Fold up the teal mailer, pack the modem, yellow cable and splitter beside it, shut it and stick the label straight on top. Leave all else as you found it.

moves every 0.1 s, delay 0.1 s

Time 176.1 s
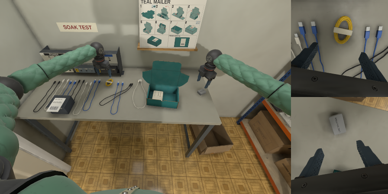C548 R604658424500600500539500408072e658596309 L421659448500600500596500471090e357592338 E510548

L502498499
hold
hold
hold
R512515502 L505515507
R521532504500499500500 L508532515500499500500
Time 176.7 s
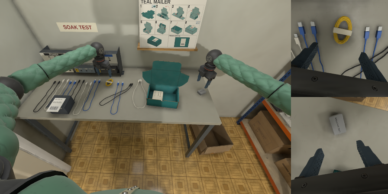C548 R604658424500600500539500408072e658596309 L421659448500600500596500471090e358592338 E510548

R520541504500498500500 L509541513
R512538503 L505538507500499500500
R506534500501498499500e487513507 L502533502
R501524499501498500460 L500523499501499500460
R500514498500499500460 L500514498
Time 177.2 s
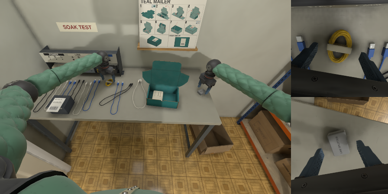C548 R611677426500600500542500409072e655602308 L424678454500600499596499472090e366600341 E510548

R500505498500500500460 L500504499
L501499499
L501499499
Le511500508
R500498499500500500477
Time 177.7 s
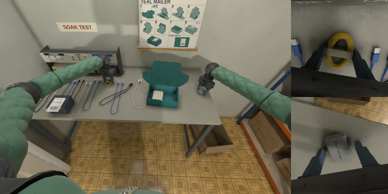C548 R611681427500600500543500410053e655604308 L424682454500600500596500473058e368602341 E510548

hold
L500499499500500500490
R501498499500500500492
hold
hold
R500490499 L501490498
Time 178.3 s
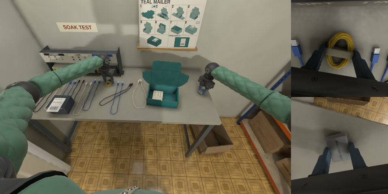C548 R611681427500600500543500410038e655604308 L424682454500600500596499473058e368601342 E510548

R500481499 L501479498
R500473498 L502461498
R500471497500499500500 L505450495
R499470496500494500500 L511447488
R498470494500488500500 L519453480e498487504
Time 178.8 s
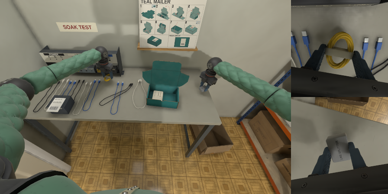C548 R611670426500600500544500410038e657600308 L425665452500600500596500473058e364596341 E510548

R497472491500483500500 L528465472500499500500e499492503
R495473488500481500500e504488502 L535475466500498500500e502498502
R492477484500481501500e504490501 L538488462499498500500
R490479481500481501500e505492498 L540495462
R488485478500481500500 L542499463499499500500
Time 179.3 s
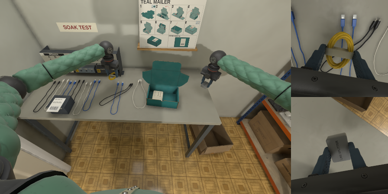C548 R608657420500600501571500429038e662593306 L442652436500600500597500475058e359592339 E510548

R488487476500481500500 L544499465500498500500
R487491474499481500500 L547500468500498500500
R486495474499481500500 L549500471
R487498475500481500500 L551499477500498500500e530512517
R487498476500481500500 L552500482e535511520
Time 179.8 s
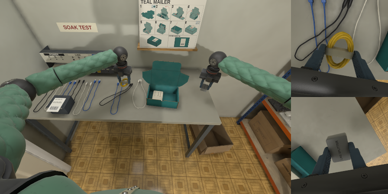C548 R601652408500600500591500458038e668591300 L467652420500600500598500478058e365598342 E510548

R487498478500481500500 L554500486500498499500e539512521
R490499481499483500500 L553500489
R494499488499489501500 L554500491500499500500
L555501491500498500500
R499498499 L555501491
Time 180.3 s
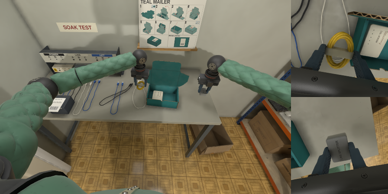C548 R596652399500600500599500485038e671590296 L496653415500600500598500481058e383603352 E510548

L555500491500498500500e550509517
L554500492e550506516
L553500492500499499500e550506514
L551500492500499499500
L548500492501499500500
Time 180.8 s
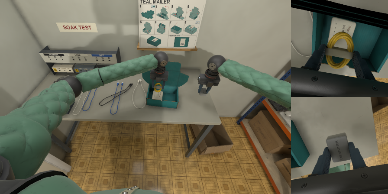C548 R596652399500600500599500485038e670590296 L526654411500600499599500484058e407607360 E510548

L544500493501499500500
L539500493
L523499496
hold
hold
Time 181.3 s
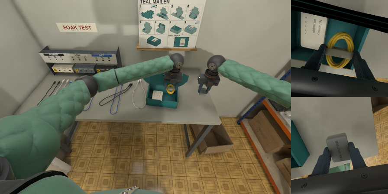C548 R595652399499600500599500485038e669590296 L544655409500600500599500485058e426610363 E510548

hold
hold
hold
hold
R498498499 L498499499
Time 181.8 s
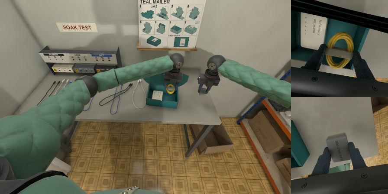C548 R595652399500600500599500485038e670590296 L544655409500600500599500485058e426610363 E510548

hold
hold
hold
L499498499
L499509499
L498530499e506511495
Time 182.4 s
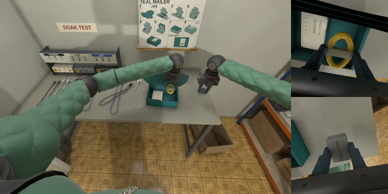C548 R595652399500600500599500485038e670590296 L544655409500600500599500485058e426610363 E510548

L497545499e506517492
L497544500e508517492
L499537499e509515493
L499529499
L499520499
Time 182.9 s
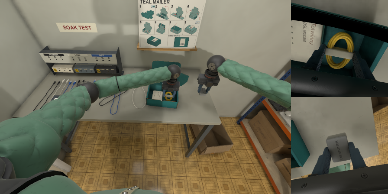C548 R595652399500600500599500485038e670590296 L543676409500600500599500485058e426617360 E510548

L499509499
L499502499500500500510
L499498500500500500509
L499497500
L499497499
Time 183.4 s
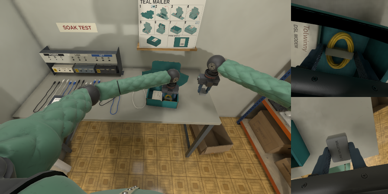C548 R595652399500600500599500485038e670590296 L543682409500600500599500485068e427619358 E510548

hold
hold
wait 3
L499486500
L499472500
L499456499
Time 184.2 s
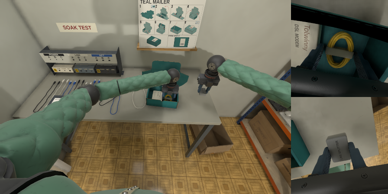C548 R595652399500600500599500485038e670590296 L543680409500600500599500485067e427619359 E510548

R499498499 L498451498e502481511
L497454499
L494466500
L490475501
L486477501500501499500
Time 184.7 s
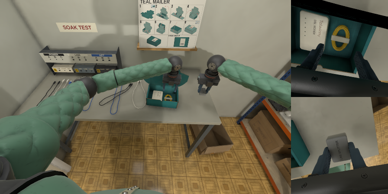C548 R595652399500600500599500485038e670590296 L542658409500600500599500485067e424610363 E510548

L483478501501506497500
L481480501503512495500
L478481502505516494500
L477483501505517493467
L477484502505517493500e470492495
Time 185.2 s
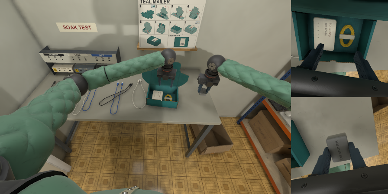C548 R595652399500600500599500485038e670590296 L534647410507600504595495470067e412606362 E510548

R496499500 L476486502505517493500
R479500504e486503518 L476486502505516493500
R459500507 L475487502505516493500
R449500509501500499500 L475487503505517492500
R448501509 L475488502504517492500
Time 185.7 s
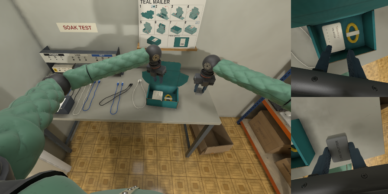C548 R587653401500600500599500485038e666591302 L521640411521597510580488442034e393602358 E510548

R450500509 L476487502505516493500
R449500509e465508533 L476487502505517493500
R450500508e464507532 L476487502505517493500
R450500508e463507531 L477487503505517493500
R451502508 L478488505505516493500
